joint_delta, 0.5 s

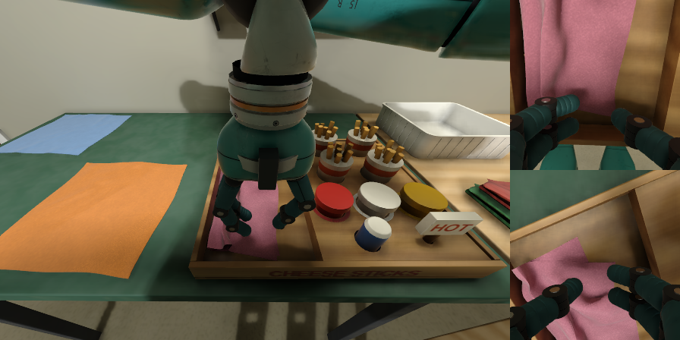R joints 72 18 -52 65 -121 96 -18, 522 -22 69, 1 0 -100, -32 -95 0, 22, tips 0 -20 145, 12 19 147, -12 19 147. L joints 81 29 -81 108 -105 83 5, 334 -9 68, 0 1 -100, -1 -100 -1, 28, tips 0 23 145, 12 -22 146, -12 -22 146. Torso joints 487. Base. Head 0 40. Camera 193 0 273, 76 0 -64, 0 -100 0

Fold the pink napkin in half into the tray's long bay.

R487492486494492494517501t500499500i500501500m500500500 L500500500500500500500501t500500500i500499500m500500500 B500500500 E500500
